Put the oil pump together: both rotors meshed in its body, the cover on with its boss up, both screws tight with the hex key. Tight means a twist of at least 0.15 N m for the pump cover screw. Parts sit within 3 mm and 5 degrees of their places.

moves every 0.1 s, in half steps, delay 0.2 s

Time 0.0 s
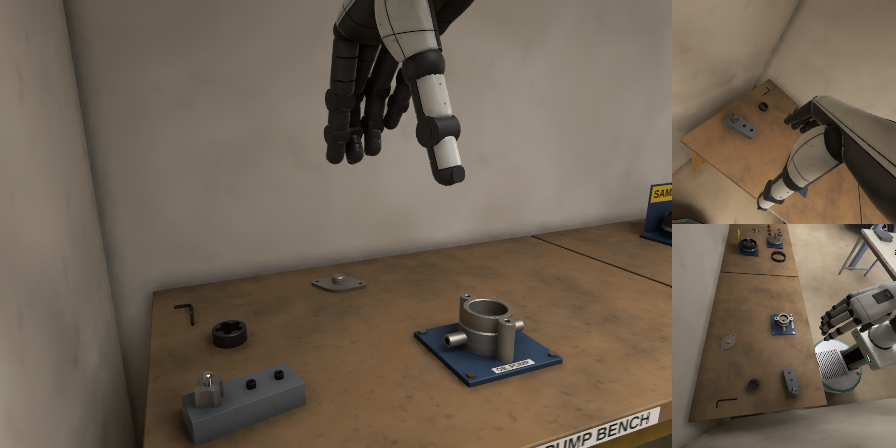C515 R511510353500600500452501588136t521485675i530648677m506649678r482650673l460647646e583447236

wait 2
Ri501500500m501500500r500485502l500497502
Ri503500500m502500500r501441491l502469509
Ri503500500m503500500r502417458l509424494
Rr503432425l510415454
Rr502471436l506448436
Rr501495468l501487452
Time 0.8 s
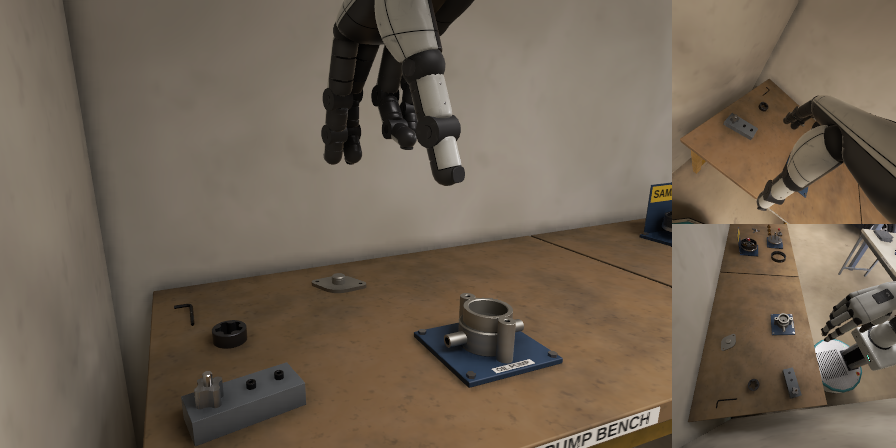C515 R511511353500600500453501588136t521485675i533648677m509649678r484561627l468567636e583447237

R500500500r501500493l500502483
Rr501500497l501500495
Rl501500497 B504497500
R503498499l501500497 B514491500
B527483500
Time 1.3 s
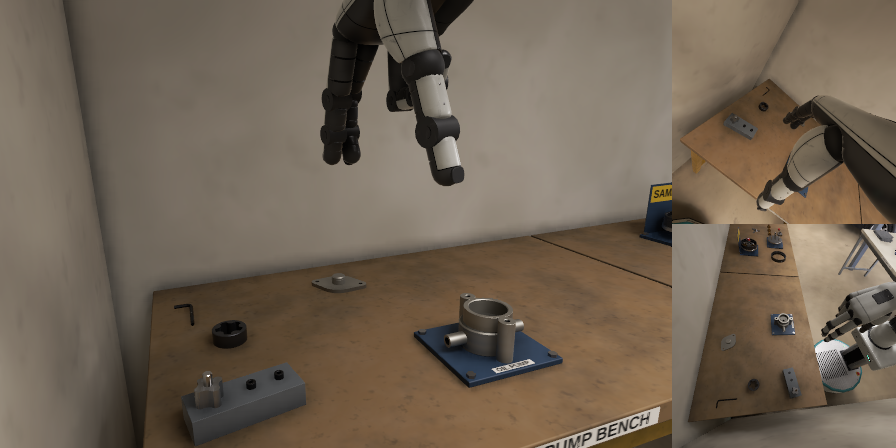C515 R511510353501600500452500588136t521484675i533648677m509649678r486557594l470554588e583447237

Rl500501498 B538475500
B544471500
B545470500
B541473499
B534478499
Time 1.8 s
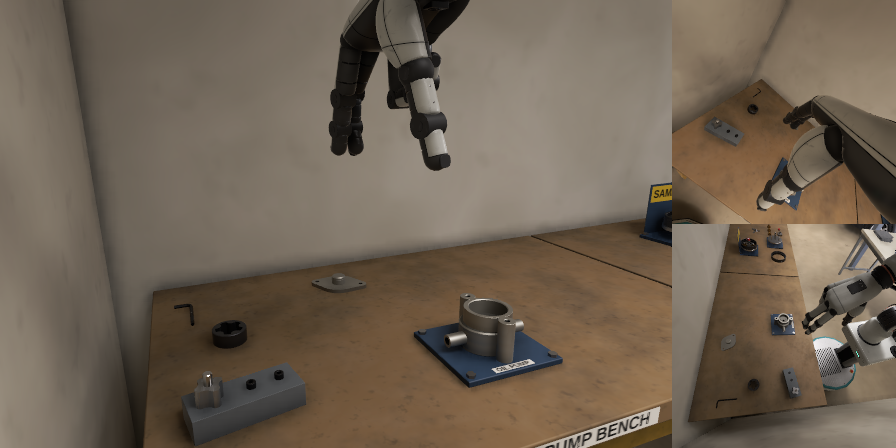C515 R514511378501600500453500588136t521484675i533648677m509649678r486557594l470555585e585447261

B523486500
B509494500
hold
hold
hold
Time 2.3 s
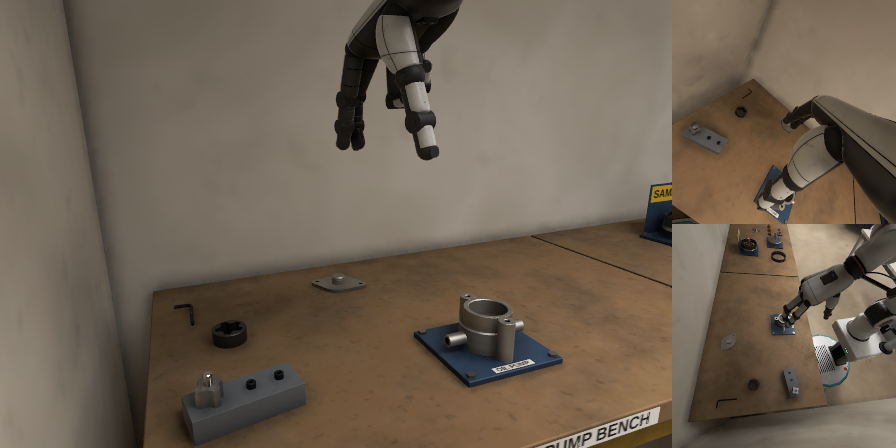C515 R515510390500600499453501588136t521484675i533648677m509649678r486557594l470555585e586447273

hold
hold
hold
R484508510500506500500t500503501i501494501m500497500
R465518525500514500500t500508501i501489501m500492500
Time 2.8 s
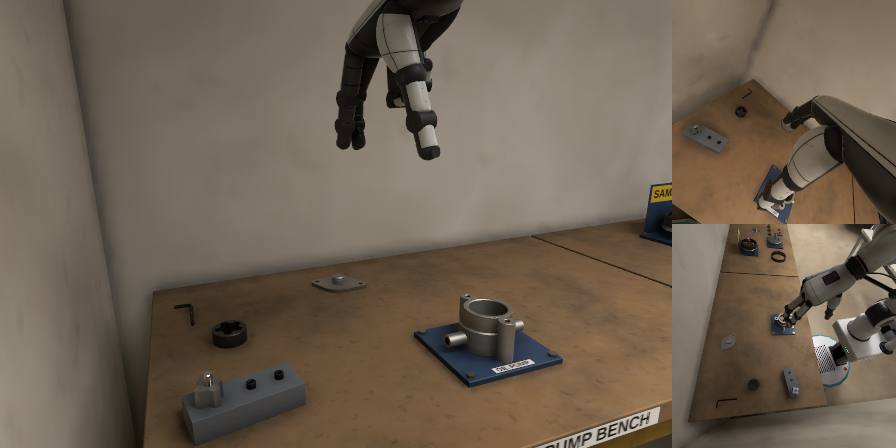C515 R515510390501600500453501588136t521484675i533648677m509649678r486557594l470555585e586447273

R448538536500520500500t500512501i500486500m500488500
R439552538500524500500t500512500i500489500m500488500
R437568539502528501500t500511500i500488500m500488500
R439576540502530501500t500512500i500487500m500488500
R441580539502530501500t500513500i500488500m500488500
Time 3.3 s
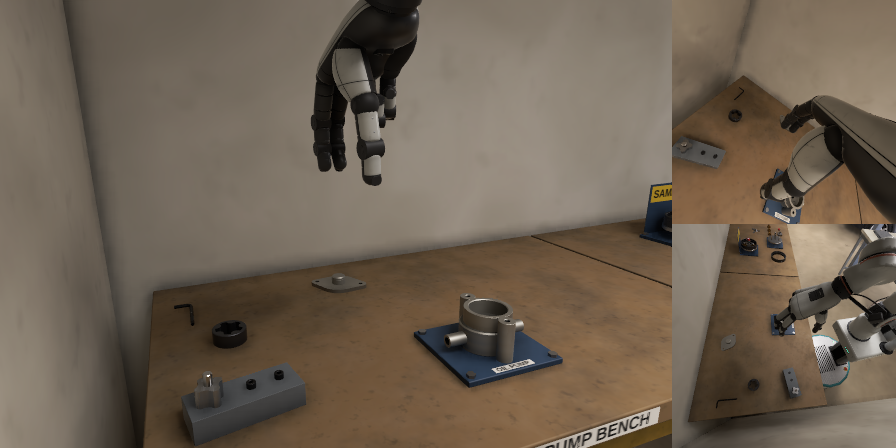C515 R501522399501600499471501596109t521500676i534629678m509633678r486557594l470555585e578445288

R442582538504530502500t500512500i500495500m500488500
R443584536504530502500t500509500i500495500m500495500
R446584535502528501500t500506500i500495500m500497500r499500499l501500499
R448586536502530501500t500499500i500498500m500498500r499500500l501500500
R448584536504530502500t500503500i500498500m500497500
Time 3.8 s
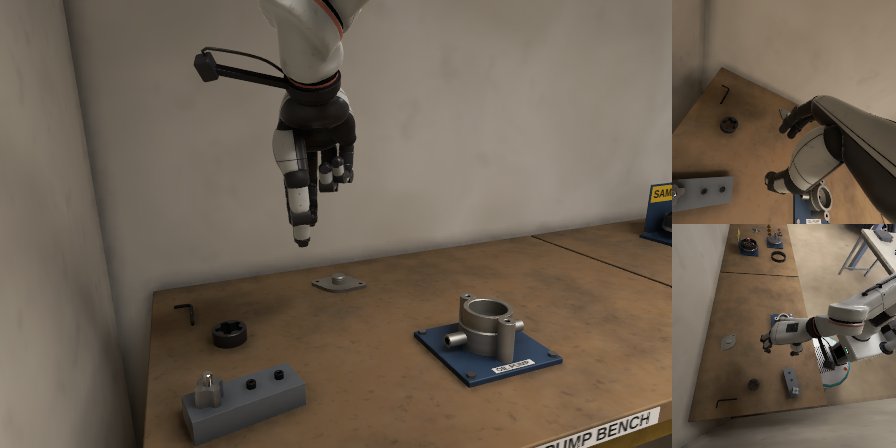C515 R484545409501600498500502600079t521517677i534615678m509619678r486557593l470555585e559449307

R446582535504528502500t500514499i500493500m500492499r500501497l500501497
R445582537502530501500t500502500i500499500m500499500r500501500l500501500
R442580538502530501500t500497500i500503500m500501500r500500501l500500501
R441576539502528501500m500502500
R440566541502528501500t500497500i500502500
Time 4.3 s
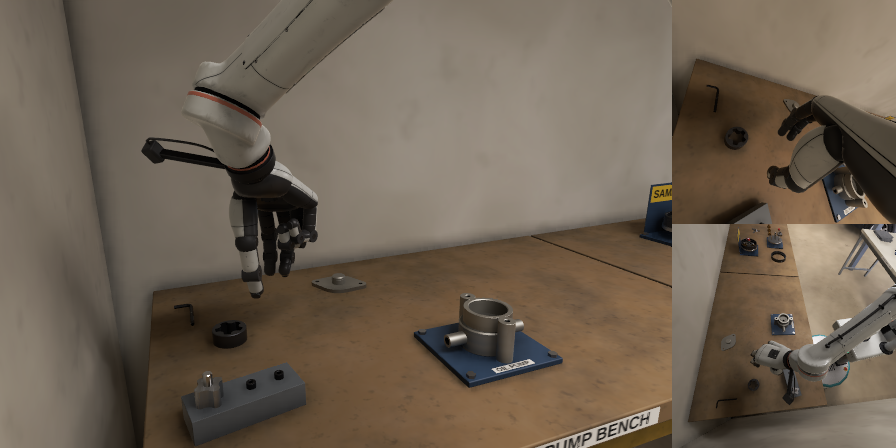C515 R468568419500600499528501596072t521521676i534613678m509615678r486557593l470556584e536464324

R442552538502524501500
R453534530502518501500
R468518522502512501500
R485504512504506502500
R495500504
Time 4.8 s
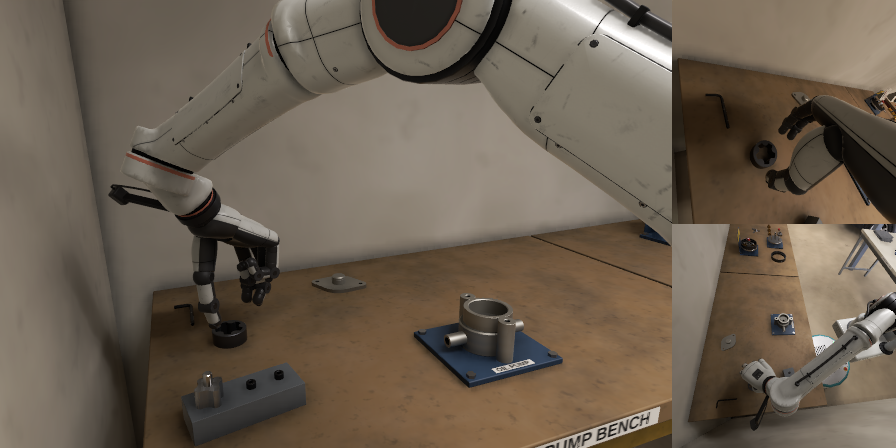C515 R454581428501600499547501588075t521518676i534615678m509615678r486557593l469555585e520485335

R500498500
hold
R502500501
hold
R503498499
hold
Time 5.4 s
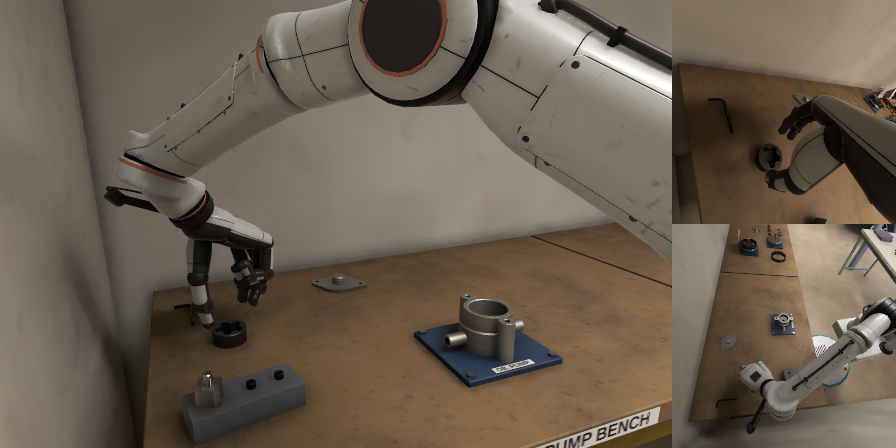C515 R453582429500600500548500588075t521518676i534615678m509615678r486557593l469555585e519487335

hold
hold
hold
R505496498
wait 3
R503510499
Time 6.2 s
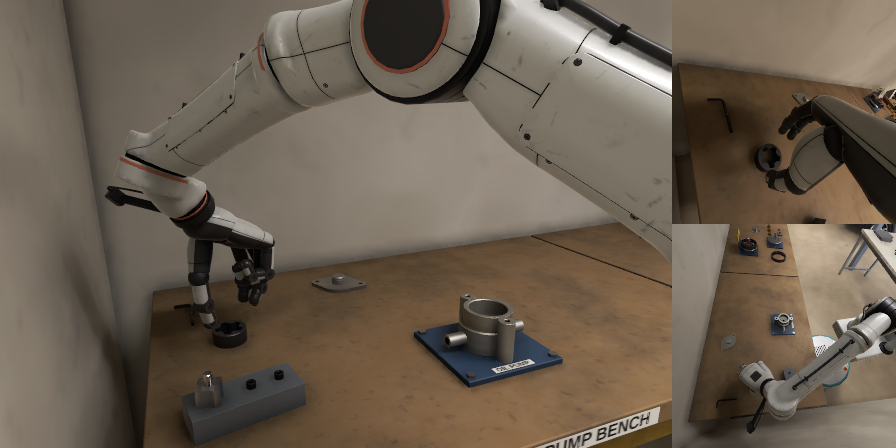C515 R453581429500600500548500588075t521518676i534615678m509615678r486557593l469555585e519486335

R502524501
R502532501
R504532502
R503528499
R504524497
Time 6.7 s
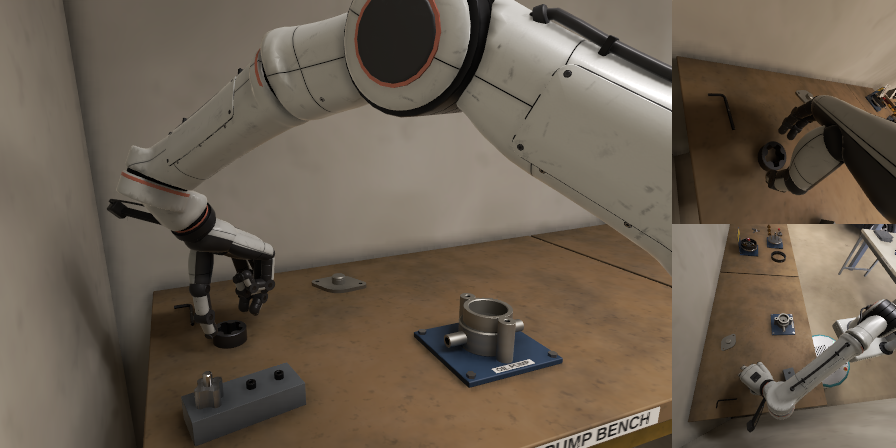C515 R453588429500600500548500588075t521518676i534615678m509615678r486557593l469555585e518489336

R504512497
hold
R502496501
Rt500503500i500497500m500498500
Rt500506500i500495500m500495500
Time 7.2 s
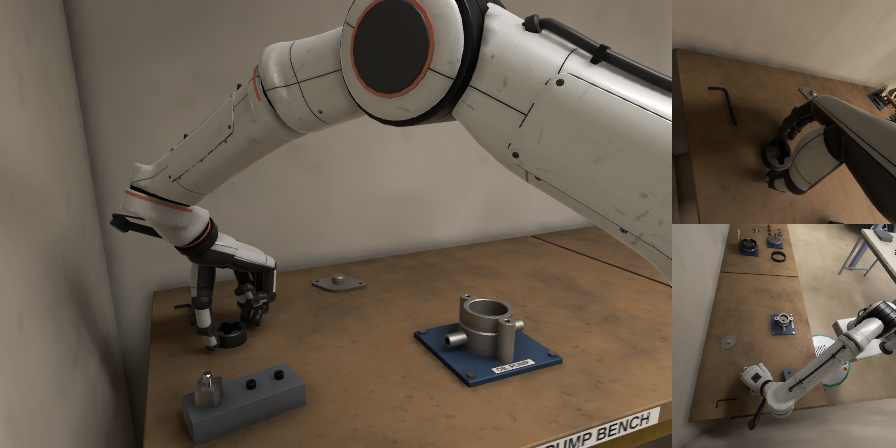C515 R453591429500600500548500588075t521518676i534615678m509615678r486557593l469555585e517490336

Ri500495500
Rt500504500i500495500m500496500
Rt500499500i500495500m500496500
Ri500495500m500496500
Ri500495500m500496500
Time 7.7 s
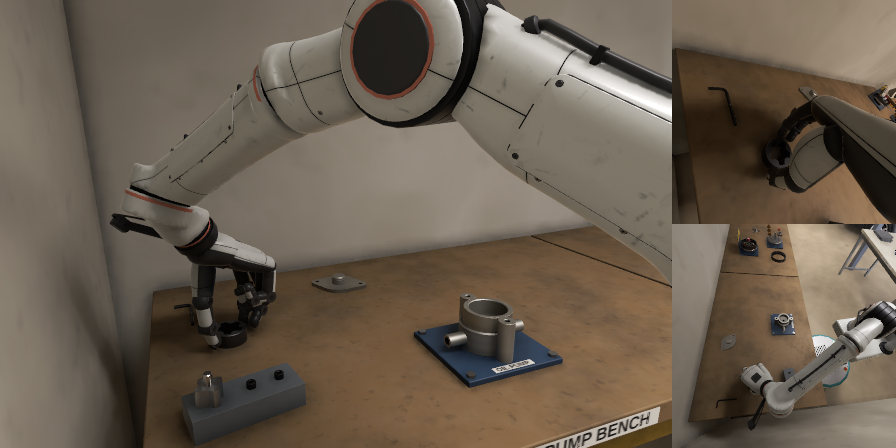C515 R453591429500600500548500588064t521523677i534608678m509609677r486557593l469555585e517490336

Ri500495500m500496500
Ri500495500m500496500
Ri500495500m500496500
Ri500495500m500496500
Ri500499500m500496500
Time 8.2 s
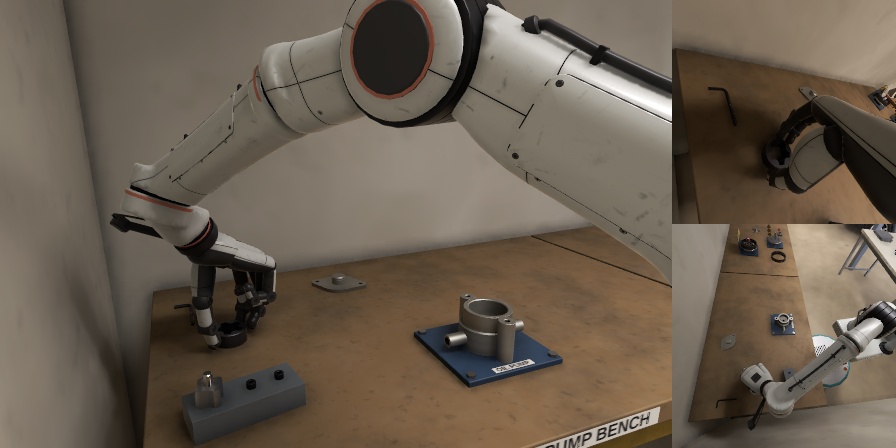C515 R453591429500600500548500588057t521522677i534599678m509601677r486557593l469555585e517490337

Rm500496501
Rm500496501
Rm500495500
Rm500494500
Rt500508500i500497500m500497499l501500499
Rt500514499i499494499m500496498r500501496l501500496
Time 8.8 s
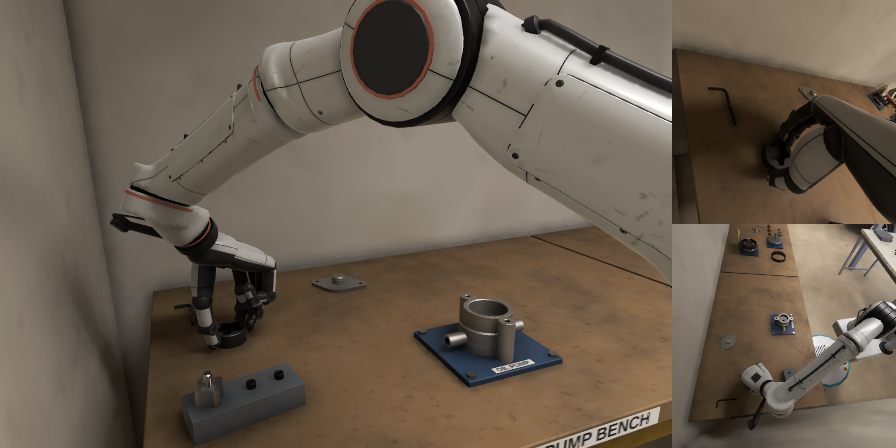C515 R453591429500600500548500588054t521521677i534599678m509595679r486557593l469555585e517490337

Rt501519498i499492498m500494497r500500496
Rt501517498r500500496l501501496
Rt501518497i499491498m500491497r500500496l501501496
Rr500501496
Rr500501496l500501497
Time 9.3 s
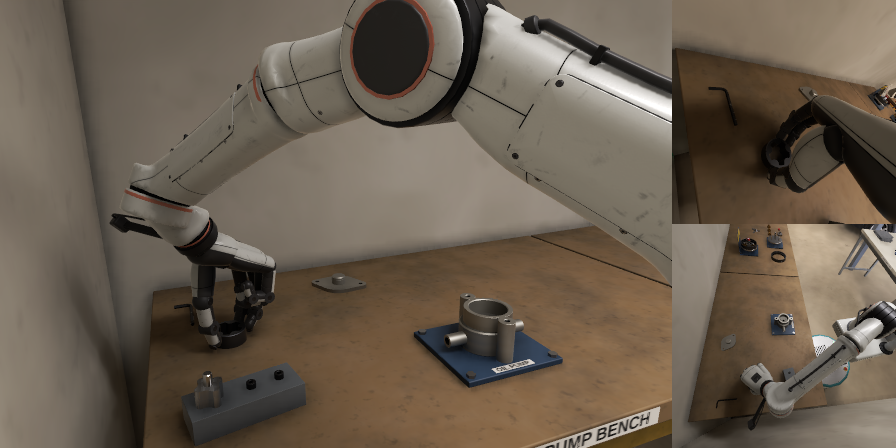C515 R453591429500600500548500588051t521524677i534598678m509595678r486557588l470556579e517490336

R504494500r500501496l500501497
R513482498
R527468496r500501496l500501497
R556462493
R584464490498502499500
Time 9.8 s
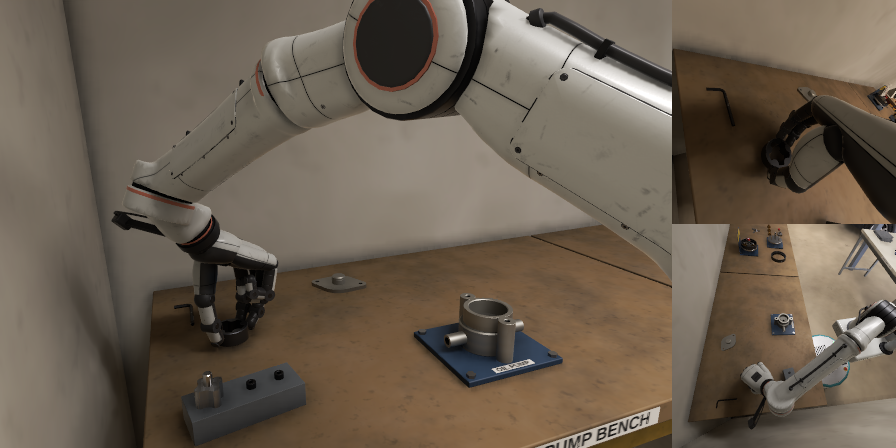C515 R456589429500600500548500588051t521524677i534598678m509595678r486558582l469558575e519487336

R600466489r499502499l500501499
R603468488
R604470486500502500500
R606472487
R604472486
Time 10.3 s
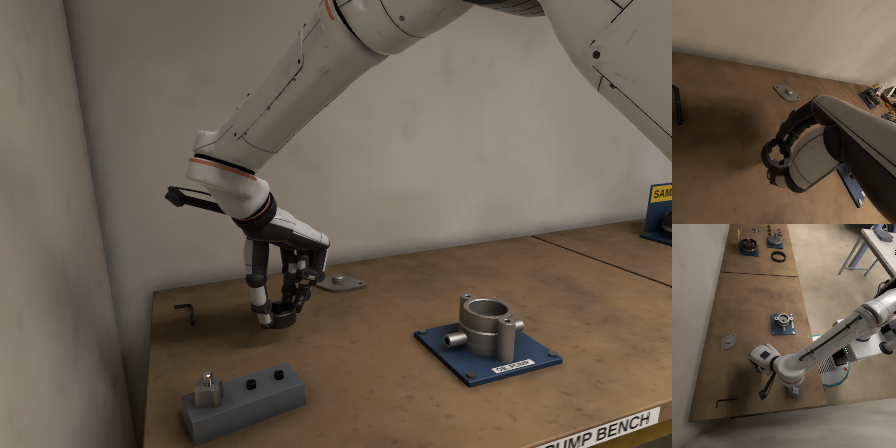C515 R481580426499600500549500587050t521524677i534598678m509595678r486560580l469559573e535468330

R604472486
R603474488
R606476487
R606476487
R603476488
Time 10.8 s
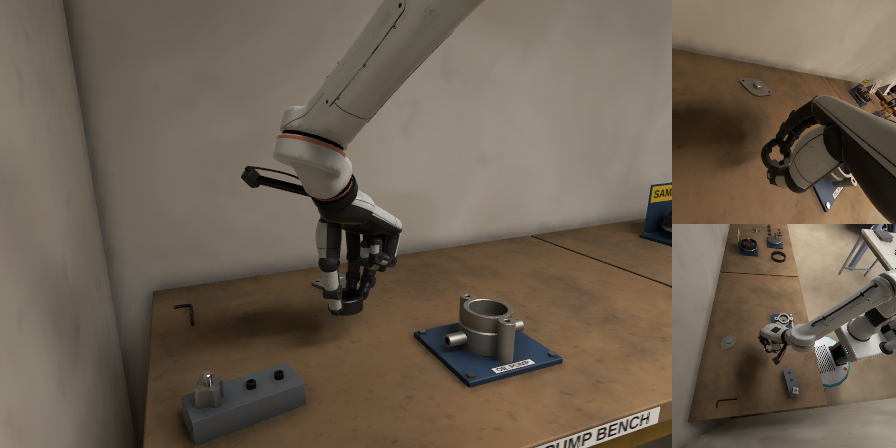C515 R510574423499600500549500587050t521524677i534598678m509595678r486560580l469559573e552456321

R606476487499504497500
R604478486
R604480486
R604482486
R599484486
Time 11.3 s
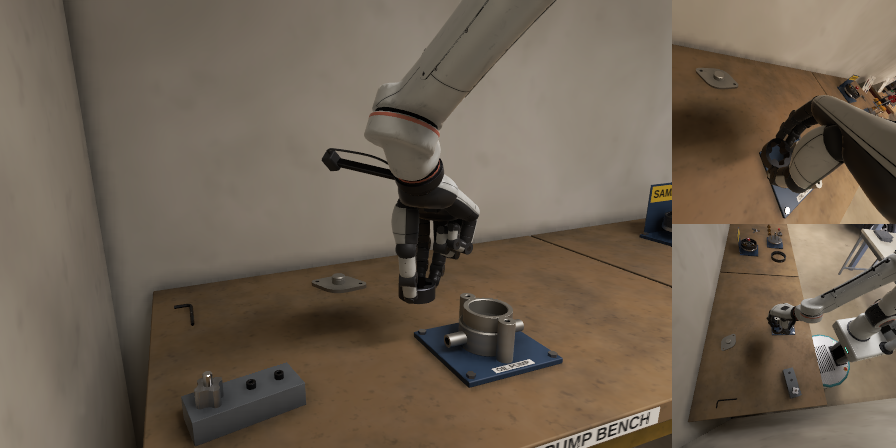C515 R538569421499600500550500587050t521524677i534598678m509595678r486560580l469559573e566449311

R587488489
R565492491501502498500
R544494494
R524496497
R510496498
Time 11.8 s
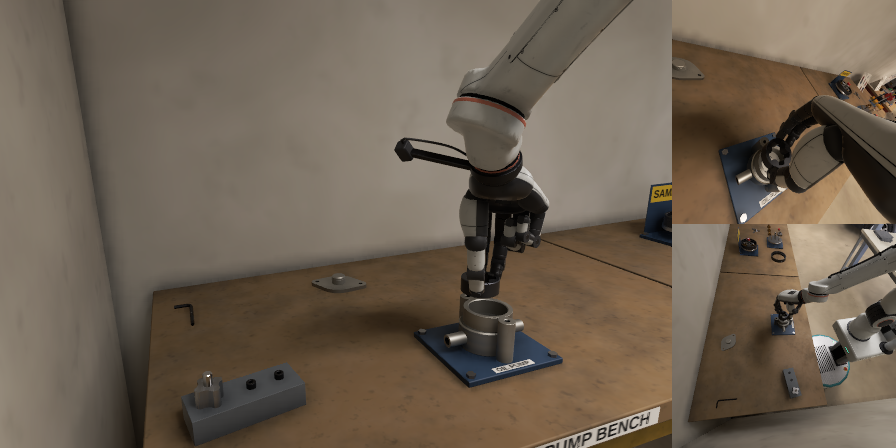C515 R559567418499600500550500586050t521524677i534598678m509595678r486560580l469559573e573447303

R503496499
hold
hold
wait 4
R499514493
R498528487500502500500
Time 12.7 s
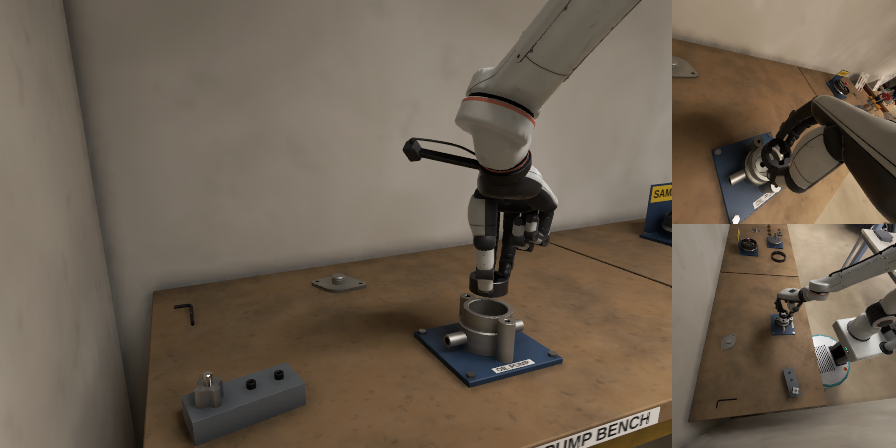C515 R560566418500600500551500586050t521524677i534598678m509595678r486560580l469559573e573447303

R498528490
R498520495
R500516496
R502514496
R501508498t502517497r500501499
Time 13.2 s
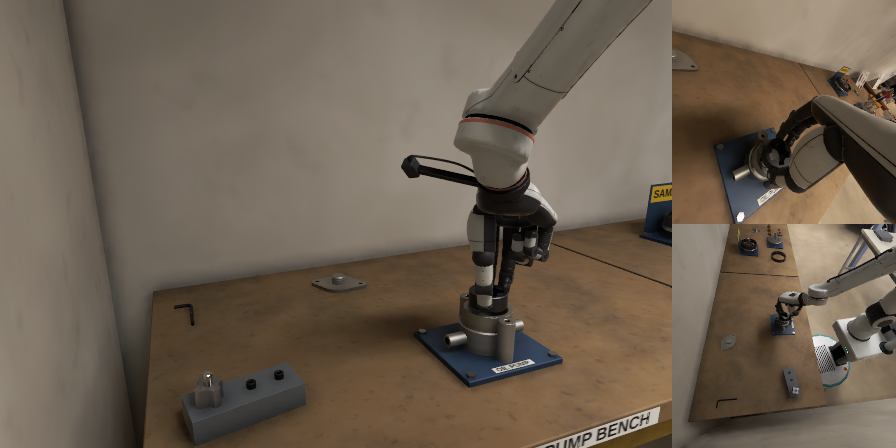C515 R560573417500600500551500586050t521524677i534598678m509595678r486560580l469559573e572448306

hold
hold
hold
Rt501509499i500495499m500496499
Rt499500500i500499500m500499500
Rt500499500i500501500m500501500
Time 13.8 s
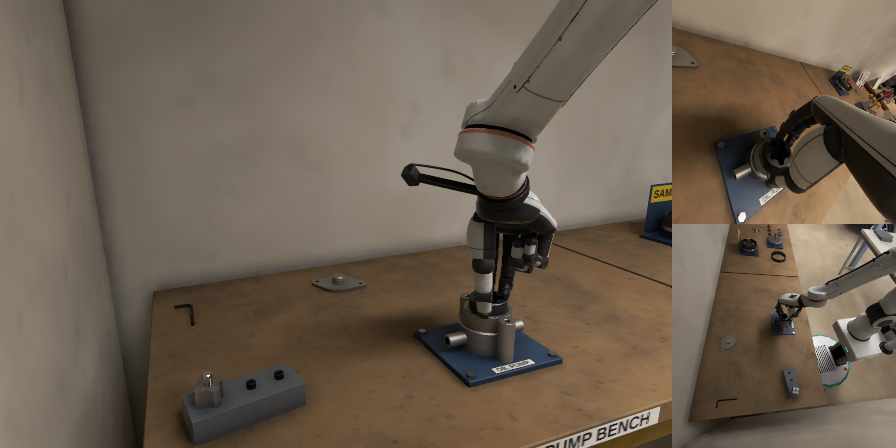C515 R560574417500600500551500586051t522524676i534598678m509595678r486561580l469559573e572448307

Rt500499500i500502500m500502500
Rt500499500i500502500m500503500
Rt500497500i500503500m500503500
Rt500496500i500509500m500512500r500498505l501498503
Rt500499500m500514500l500498504
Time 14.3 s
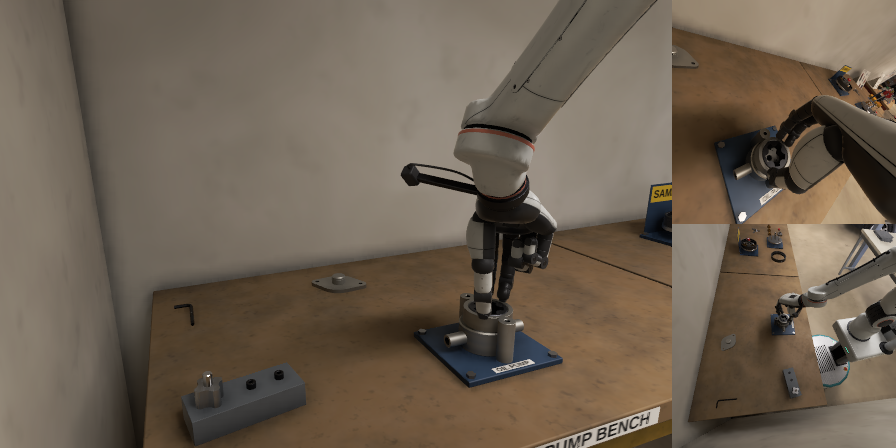C515 R560574416500600500551500586056t521522677i534601678m509598678r486561580l469559573e572448307

Rt500502500m500509500r500496506l501497508
Rt500504500m500502500r500499507l501499505
R501488498m500498500r500499506l501500504
R501470498t500502500r500501505l501500502
R489458494502498501500t500505500i500494500m500495500r500500504l501499504
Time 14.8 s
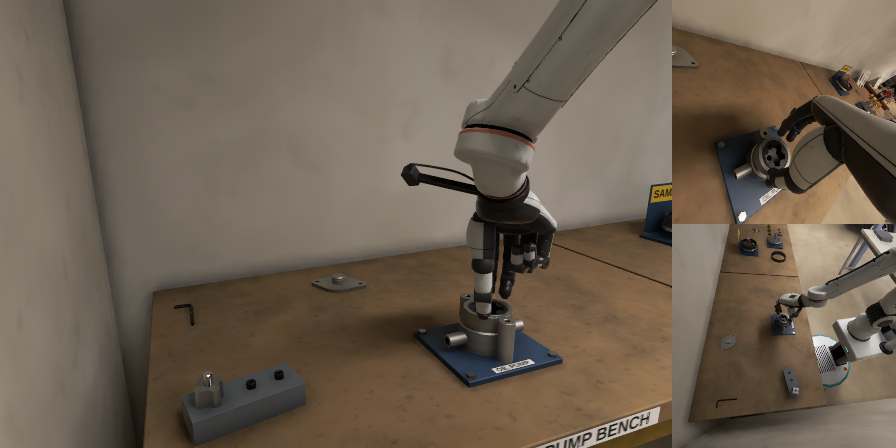C515 R560574416500600500551500586065t521523677i534609678m509609678r486557590l469557581e572448306

R467462485500494500500m500495500
R441476474500490500500t500504500i500495500m500495500
R421486466500484500500t500504500
R406494460497480501500t500502500i499497500
R402498458497480501500t500507499i499496499m500496499r500500497l500500498
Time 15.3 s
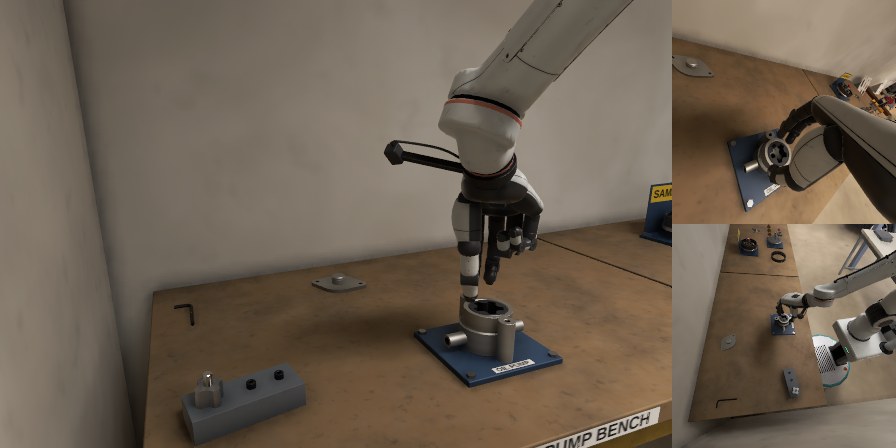C515 R548566411500600501545499589053t522529677i534603678m509603678r486557594l470555584e573446299

R400500457499480502500t499500500i500499500m500499500r499500500l500500501
R402500458499480502500t499500500i500502500r500500501l500500501
R402500458496480503500
R400500457496480503500
R402502458498480504500m500501500
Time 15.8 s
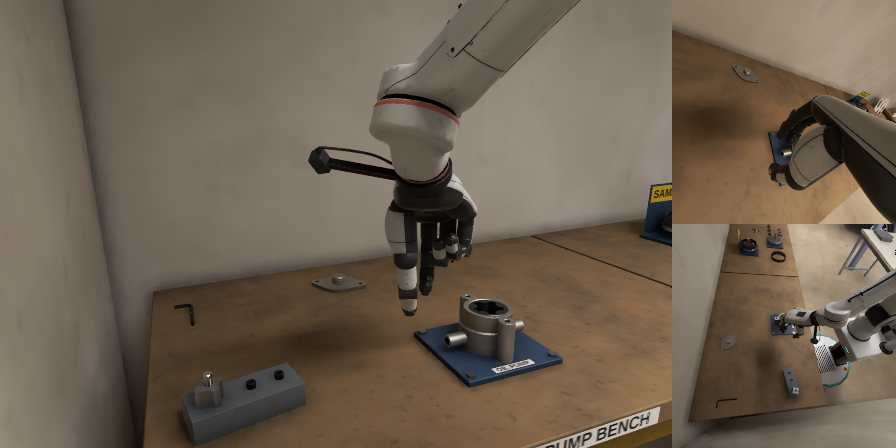C515 R521565399501600501527499596049t521531676i533602678m509601678r486557594l470555585e570446297

R405502457498480504500
R402500458498480504500
R402500458499480502500
R402502458497480501500
R400502457496480503500
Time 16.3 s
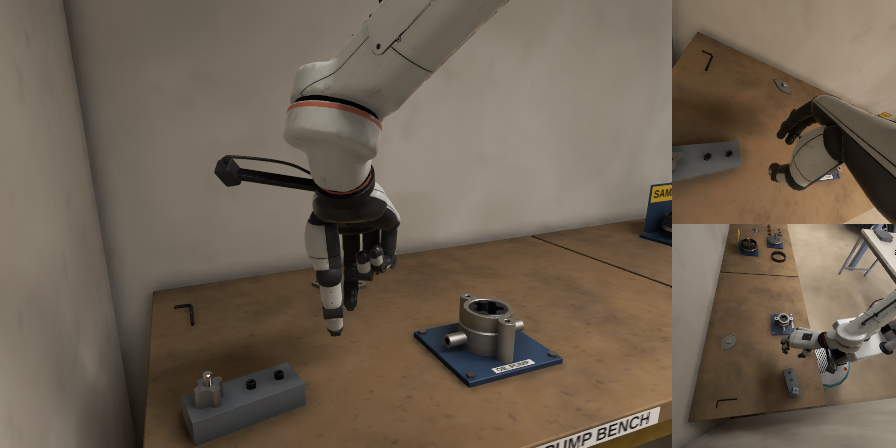C515 R494566388501600501509499600050t521531676i533602678m509602678r486557594l470555585e564447299

R404502459498480504500
R411500463498482504500
R428500469499484502500
R450498479499488502500
R471498487
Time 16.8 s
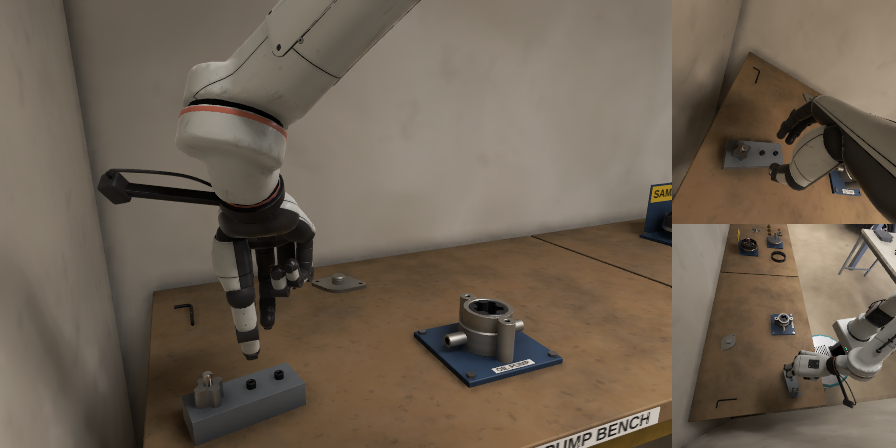C515 R470566377501600500492500600050t521531676i533602678m509602678r486557594l470555585e555449301

R488498494498498504500
R497500496
hold
R502498501
hold
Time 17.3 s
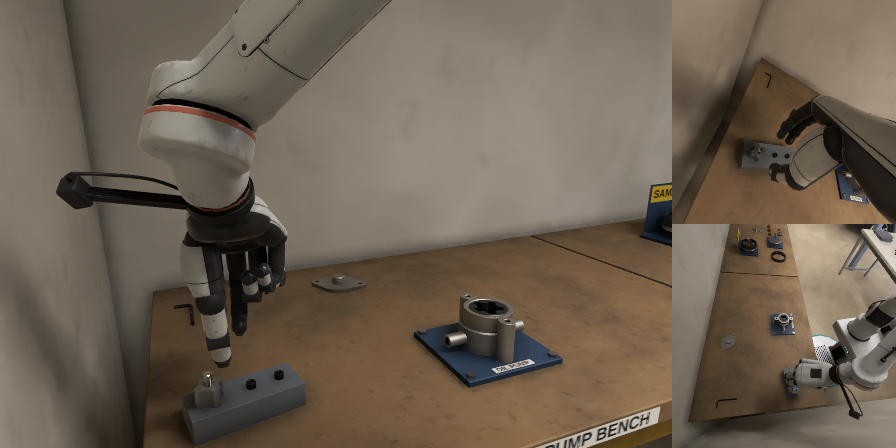C515 R465566375500600500490500599050t521531676i533602678m509602678r486557594l470555585e553450301

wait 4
R504498500
hold
hold
hold
R491512500502498501500
R480526503
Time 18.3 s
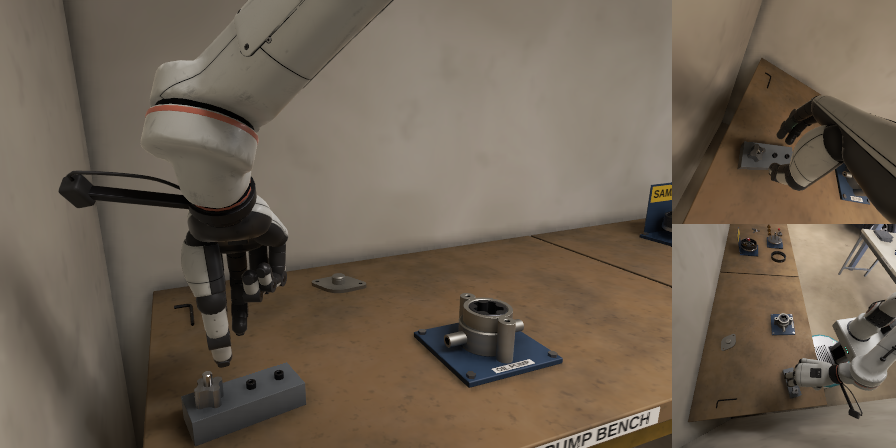C515 R465566375500600500490500599050t521531676i533602678m509602678r486557594l470555585e553450301

R475536505500498500500
R475538505
R483538502
R494538499
R500534500
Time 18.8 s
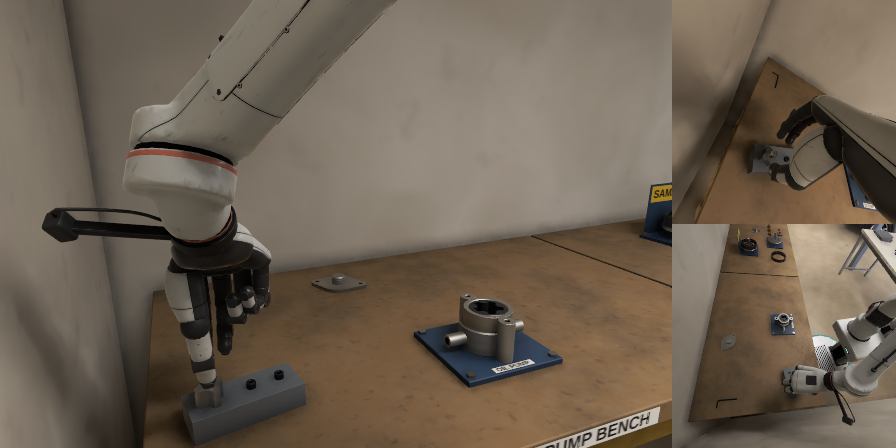C515 R459576376501600500488500599050t521531676i533602678m509602678r486557594l470555585e544454305

R504528500
R504514500
hold
hold
R503498499t500502500i500497500m500497500
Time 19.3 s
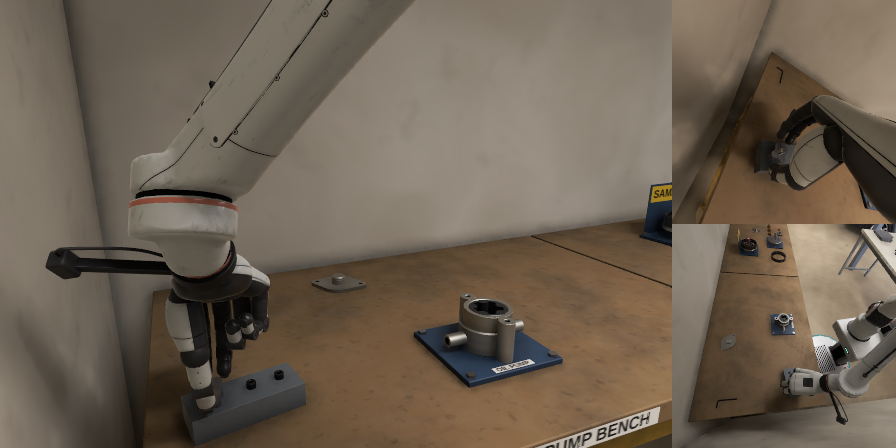C515 R458582376500600500488500599050t521531676i533602678m509602678r486557594l470555585e541455306

Rt500504500i500495500m500495500
Rt500504500i500495500m500495500
Rt500504500i500495500m500495500
Rt500503500i500495500m500495500
Rt500503500i500495500m500495500
Rt500504500i500495500m500495500
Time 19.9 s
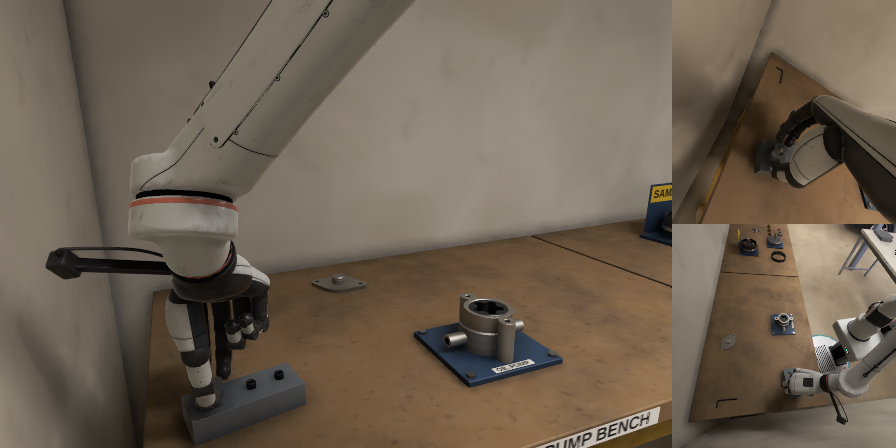C515 R458583376500600500488500599037t521536676i533595678m509595678r486557594l470555585e541455306

Rt500504500i500495500m500495500
Rt500499500i500495500m500495500
Ri500495500m500495500
Ri500499500m500495500
Rm500495500
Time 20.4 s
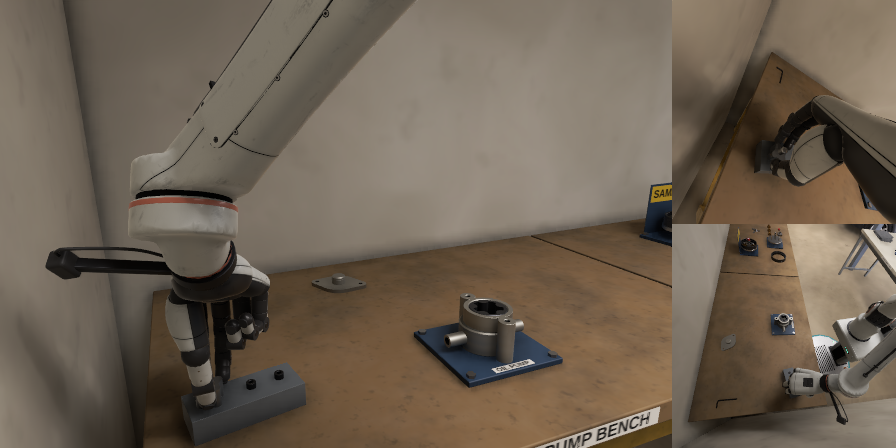C515 R458582376500600500488500599028t521538676i533587678m509587678r486557594l470555585e541455306

Rt500503499i500498499m500499499
Rt501509499i500495499m500497498r500500497l501500498
Rt501512498i499493498m500496497r500500496l501501496
Rt500509499i499495499r500500496
Rt500509498m500495498r500500496l501501496
Rr500500496l501501496
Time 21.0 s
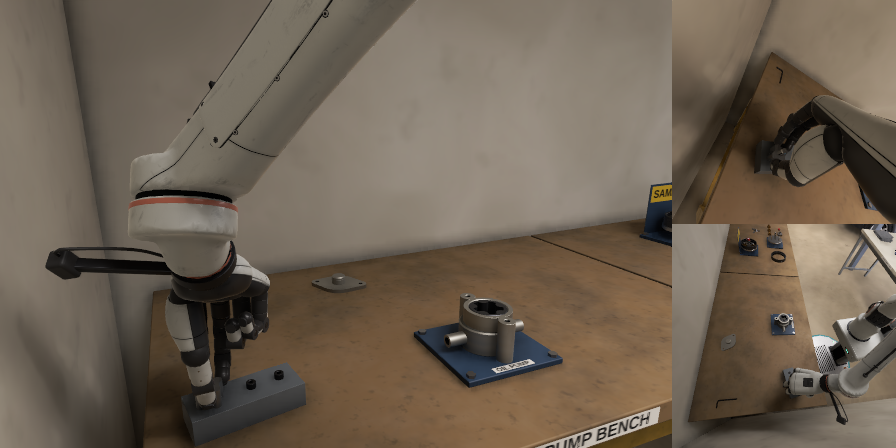C515 R458583376500600500488500599024t521540676i534585678m509585678r486557591l470556582e541455306

Rt501509498r500500496
R503494499r500501496l500501497
R503480499r500501496l500501497
R504462500
R508452502t501510497i499494498r499501497l500501497
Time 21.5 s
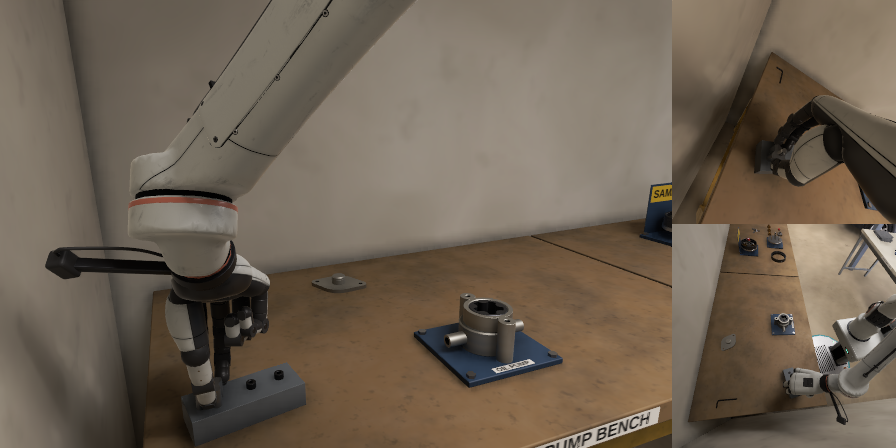C515 R459582376500600500488500599024t521540676i533585678m509585678r486558585l470558576e542455306

R518448505500502500500t501510498r499501497
R542452515500508500500t501511497m500494498r499502498l500501498
R568458526500514500500t501512497i499494498r500502498
R585466531500516500500t501513497i499493498m499493498r500502499l500500499
R597470535498516499500t501515497i499492498m499492497
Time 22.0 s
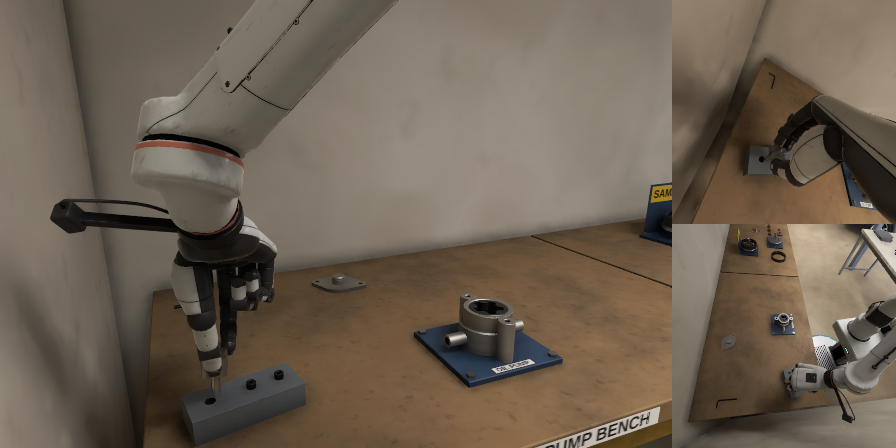C515 R465570378500600500492500600023t521540676i533584678m509585678r486559580l469559573e551451303

R601474536498518499500
R601478539501518498500
R600482538501518498500
R601484539501518498500
R601486539501518498500
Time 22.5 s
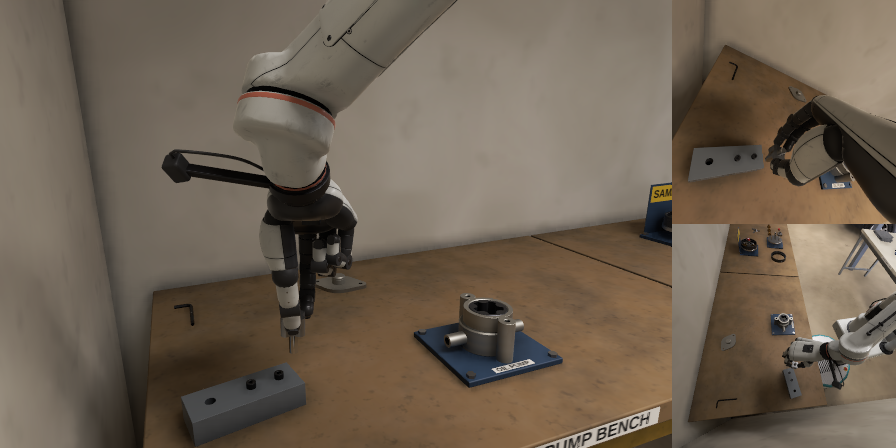C515 R491563389499600500508500600022t521540677i534584678m509584678r486561580l469559572e565447299

R602486537501518498500
R602488537501518498500t501513496i498490497m500494498
R602492537501518498500t501507498i499495499m500497500
R601498539502518496500i500498500m500498500
R603498540502520496500t499490504i502506503m501504503r500497514l501496513
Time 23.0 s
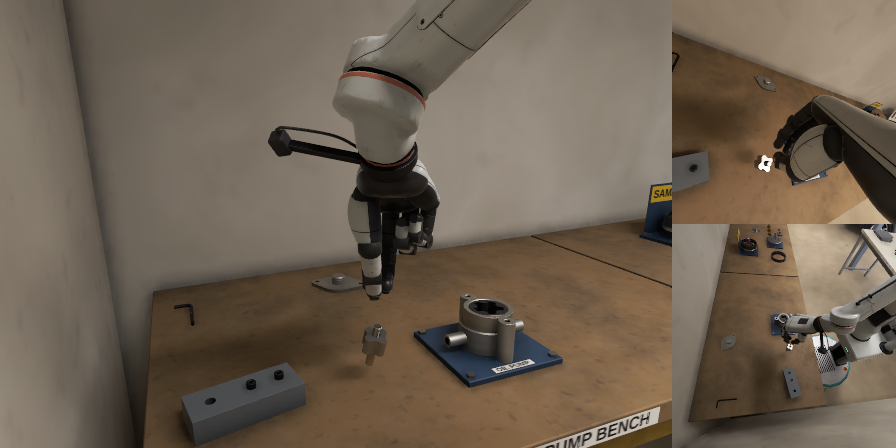C515 R518560400498600500525501597000t522555673i532575675m508576675r486561580l469559572e572446295

R601500539501518498500t499494504i502501502m501500503
R600502538501518498500t499497503r500498511
R570502525502514496500t500504501i500495500m500495500
R525500508t500506500
Rt500506500
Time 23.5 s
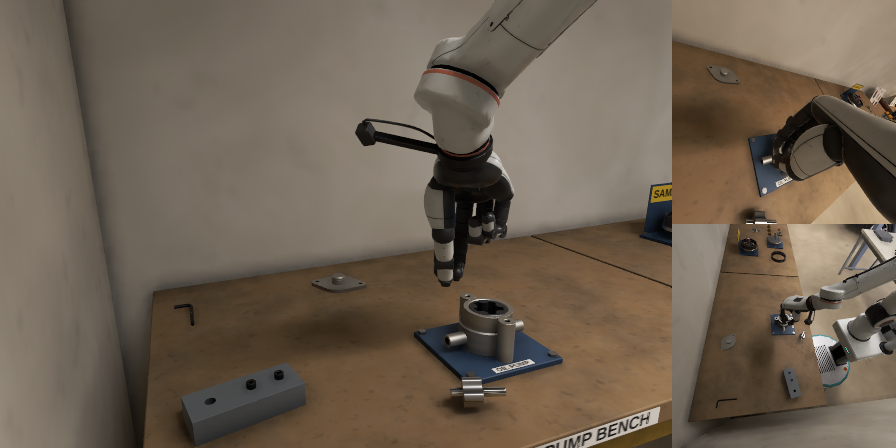C515 R545560411498600499541501591004t521550677i534576678m509576678r486557594l469555585e574446296

Rt500506500
R503498499499500502500t500501500
Rt500506498i499496499m499497499r500500498l501501498
Rt501511496i499494498m499495498r500500497l501500497
Rt501508497i499500500m499495497r500500497l501500497
